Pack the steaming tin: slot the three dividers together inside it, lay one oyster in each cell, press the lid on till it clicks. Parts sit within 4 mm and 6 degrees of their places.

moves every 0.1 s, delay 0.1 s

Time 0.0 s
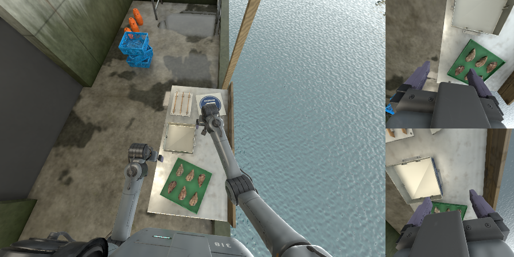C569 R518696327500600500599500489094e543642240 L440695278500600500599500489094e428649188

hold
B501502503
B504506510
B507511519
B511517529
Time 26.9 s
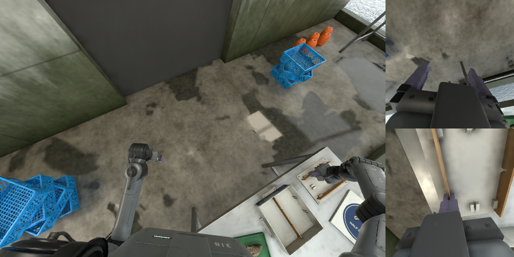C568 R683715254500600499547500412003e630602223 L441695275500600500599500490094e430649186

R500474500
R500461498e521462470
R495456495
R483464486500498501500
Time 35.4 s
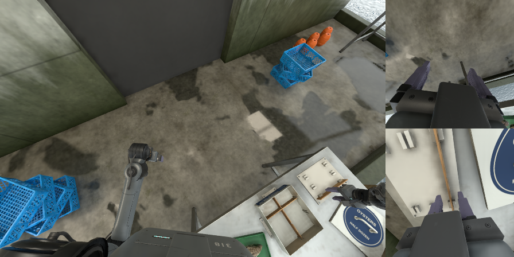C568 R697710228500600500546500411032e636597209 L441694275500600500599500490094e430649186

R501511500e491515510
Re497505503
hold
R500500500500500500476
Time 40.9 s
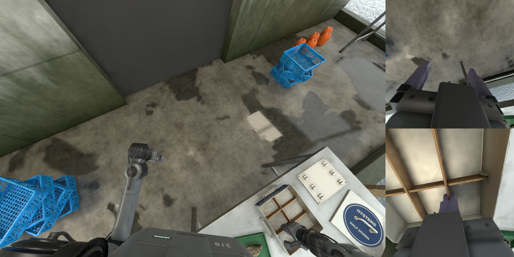C568 R624716186500600500547500412003e641572187 L441694275500600500599500490094e430649186

R500501500500500500519
hold
hold
hold
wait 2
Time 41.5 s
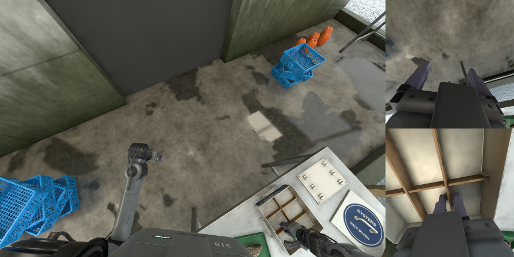C568 R624716186500600500547500412023e641572187 L441694275500600500599500490094e430649186

hold
hold
R500488500
R500475500
R501465499
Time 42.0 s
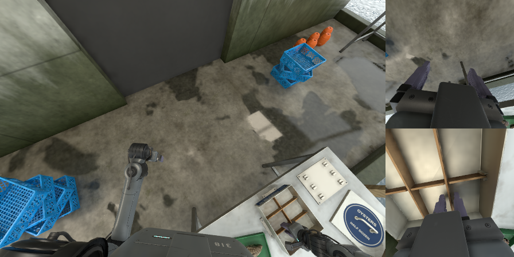C568 R624712186500600500547500412023e641570186 L441694275500600500599500490094e430649186

R500462500
R500467501e493467482
R500477500
R499488500
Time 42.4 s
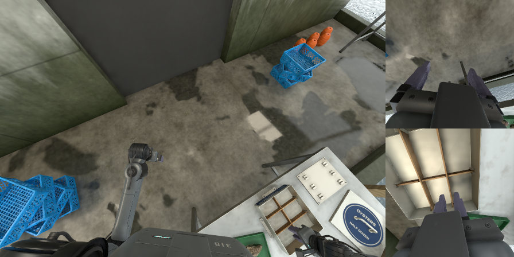C568 R624698186500600500547500412023e639555179 L441694275500600500599500490094e430649186

hold
R500500500
hold
B500500499
B503503493
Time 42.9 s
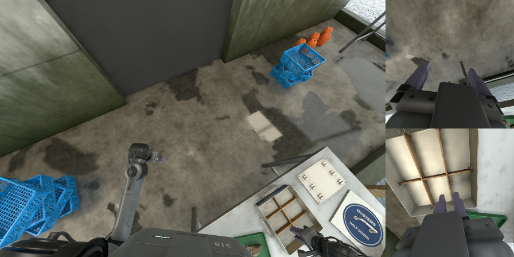C568 R624696186500600500547500412023e638552177 L441695275500600500599500490094e430649186

B509509481
B515516466
B520522454
B525527444
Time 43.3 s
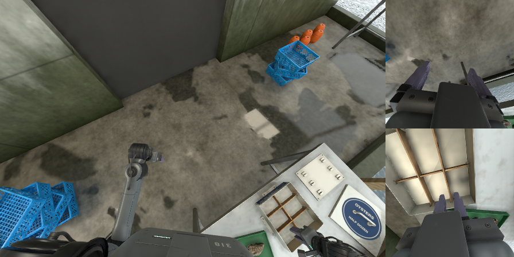C569 R625696187500600500546500411023e639552178 L444695278500600500599500488094e431649189

B529530436
B532532430
B532532428
B532532428
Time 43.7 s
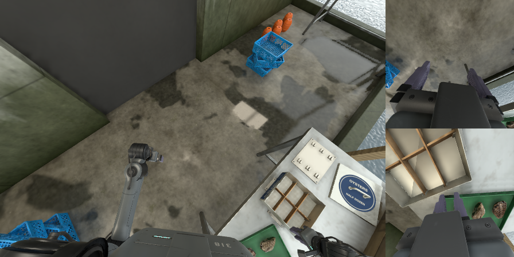C568 R624696188500600500545500411023e638552179 L444695281500600500599500487094e431650192

B531531432
B528528438
B524524446
B519519457
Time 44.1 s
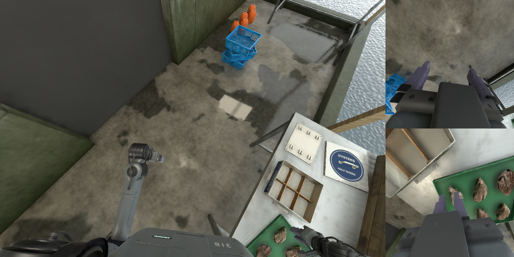C569 R624693188500600500546500411023e639549178 L443692280500600500599500488094e431646190

B513514470
B507508483
hold
hold
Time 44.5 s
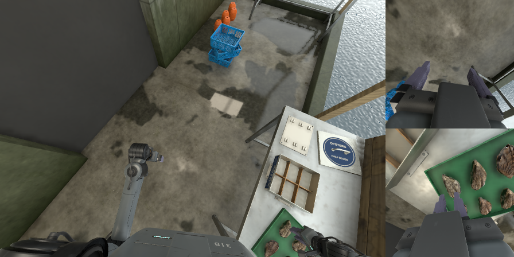C568 R623693190500600500547500412023e638549181 L441691279500600500599500490094e430646190

hold
hold
hold
hold
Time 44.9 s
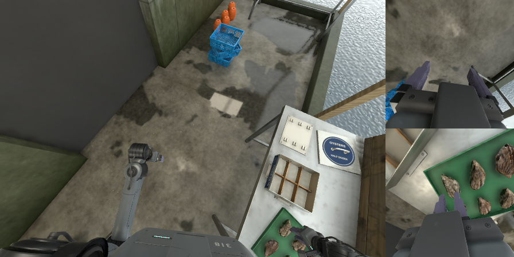C568 R624693190500600500548500412023e638549181 L441691279500600500600500490094e430646189

R501500499500496500540
R501500499500492500540
R501500498500489500540
R501500498500486500540
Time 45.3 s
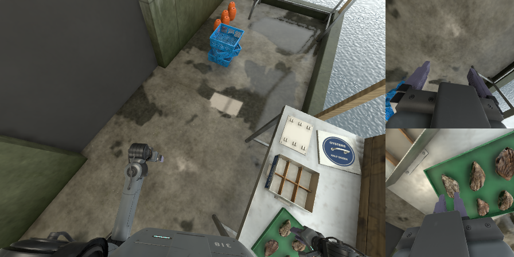C568 R624693190500600500553500415023e638548181 L441691279500600500600500490094e430646189

R502500498500485500538
R502502498500486500500
R501507499500490500500
R500511499500494500500
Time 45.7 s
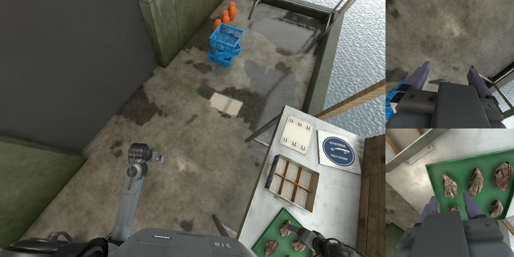C568 R625693189500600500570500428066e638549182 L441691279500600500600500490094e430646189

R500511499
R500509500
R501505500
hold
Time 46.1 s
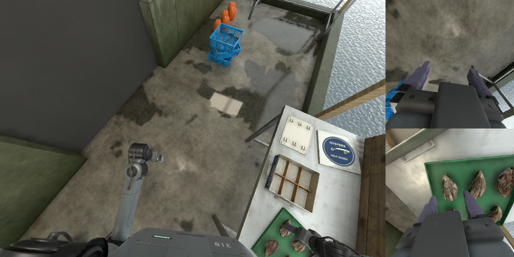C568 R625697189500600500574500432066e639553184 L441691279500600500600500490094e430646189

hold
hold
hold
R500509500
R500519500
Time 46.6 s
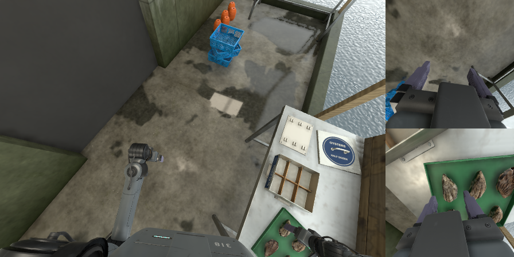C568 R625698189500600500573500432066e639553184 L441691279500600500600500490094e430646189

R499524500
R500525501500499500500
R500522500
R500517500
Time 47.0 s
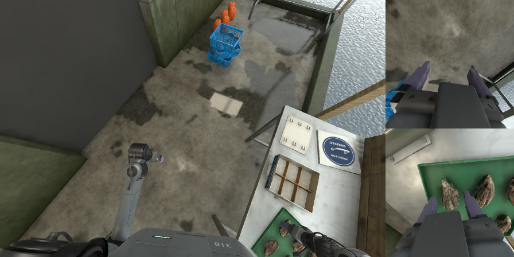C568 R625709189500600500574500433066e641563189 L441691279500600500600500490094e430646189

R500509499
hold
hold
R500500501500500500472
hold
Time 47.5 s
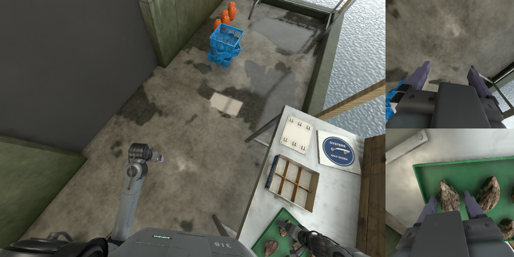C568 R625712188500600500574500433066e641568191 L441691279500600500600500490094e430646189

hold
hold
hold
hold
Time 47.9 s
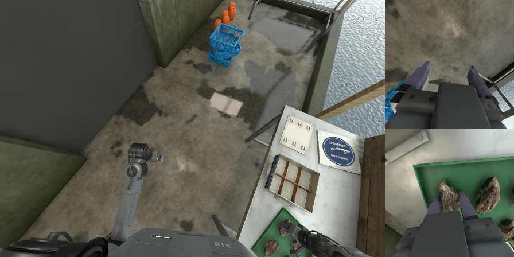C568 R625712189500600500574500433044e641568191 L441691279500600500600500490094e430646189

hold
R500500500500500500491
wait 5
R500488500
R500475500
R502463503
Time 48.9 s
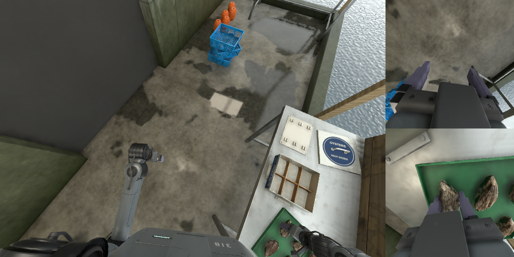C568 R625709189500600500574500433044e641566190 L441691279500600500600500490094e430646189

R502458509
R504467524501498500500
R506481539500497500500
R508492548500496501500
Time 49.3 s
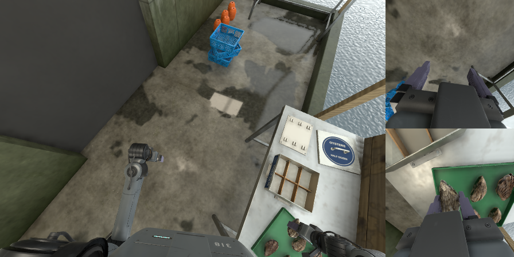C568 R626693196500600500575500434044e639550184 L441691278500600500600500490094e430646189

R509498550500496500500
R509500550500496500500
R508501551500496500500
R508500551500496500500
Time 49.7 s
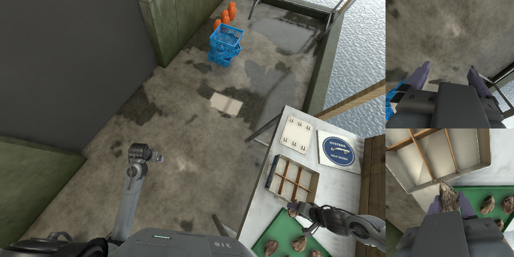C568 R630692218500600500579500439044e640553186 L441691279500600500600500490094e430646189

R509500550500496500500
R509500549500496500500
R508500550500496499500
R508500550500496499500
